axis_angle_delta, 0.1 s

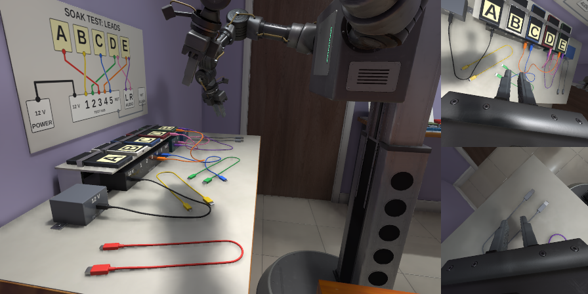R 501 -300 131, -26 -43 -87, -85 52 0, 23. L 502 236 304, 39 -29 -87, 0 -95 31, 14. Base. Camera 314 873 321, 15 -95 -29, -99 -16 2

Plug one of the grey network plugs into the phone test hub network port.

right position: -1.5 -2.0 -0.5; rotation: 0.00 0.00 -1.00 15.0
left position: 0.0 0.0 0.0
base: 0.0 0.0 0.0
